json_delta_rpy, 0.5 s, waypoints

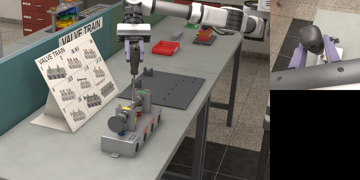R 562 651 1190, -32 69 -66, 91 42 0, 32. Base. Camera 92 1967 1671, 31 -87 -39, -94 -35 3

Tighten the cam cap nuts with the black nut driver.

{"arm": {"position": {"x": 0.8, "y": -0.6, "z": -2.9}, "rotation": {"roll": 0.0, "pitch": 0.1, "yaw": -0.2}, "grip": 0.00}, "base": {"forward": 0.0, "left": 0.1, "turn_left": 0.0}}
